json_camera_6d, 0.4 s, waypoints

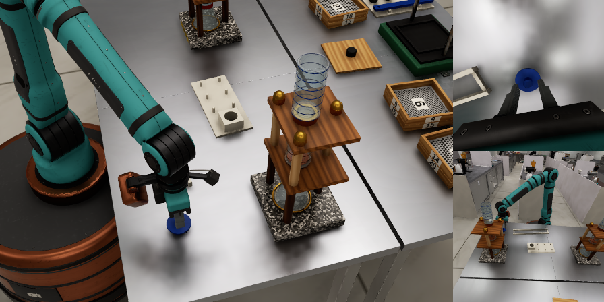R -113 147 1156, 0 67 75, 27 72 -64, 38. Base. Camera 1008, 0 -67 -75
{"arm": {"position": [-0.113, 0.147, 1.156], "rotation": [0.962, -0.205, 0.181, 0.273, 0.718, -0.641], "gripper": 0.038}, "base": [0.000, 0.000, 0.000]}

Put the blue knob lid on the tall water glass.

{"arm": {"position": [-0.113, 0.160, 1.172], "rotation": [0.962, -0.205, 0.181, 0.273, 0.717, -0.641], "gripper": 0.038}, "base": [0.000, 0.000, 0.000]}
